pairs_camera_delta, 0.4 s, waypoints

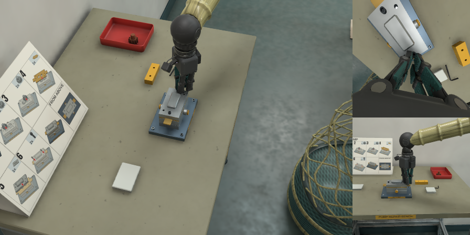R 25 -104 1451, -1 64 77, -39 -71 59, 8. Camera 1132, 0 -65 -76

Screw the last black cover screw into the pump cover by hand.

position x=-7 y=-8 z=+5 rotation rx=+0.0 ry=-20.9 rz=-25.2 grip=+15
